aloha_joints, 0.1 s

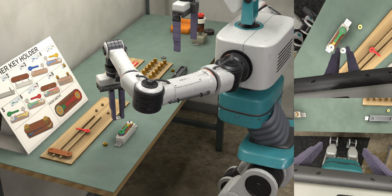R joints 129 9 -84 94 -50 97 -90, 304 27 266, 0 0 -100, 0 -100 0, 128. L joints 100 68 -92 110 -84 96 3, 419 339 74, 1 -1 -100, 62 78 0, 19. Torso joints 301. Base. Camera -460 1591 963, 45 -75 -47, -86 -50 -3
[1.751, 1.195, -1.600, 1.914, -1.462, 1.670, 0.053, 0.15, 2.256, 0.154, -1.471, 1.639, -0.873, 1.701, -1.572, 1.00, 0.301, 0.000, 0.000, 0.000]

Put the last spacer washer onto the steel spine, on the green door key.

[1.754, 1.338, -1.590, 1.989, -1.465, 1.698, 0.075, 0.11, 2.257, 0.153, -1.471, 1.639, -0.873, 1.701, -1.573, 1.00, 0.301, 0.000, 0.000, 0.000]
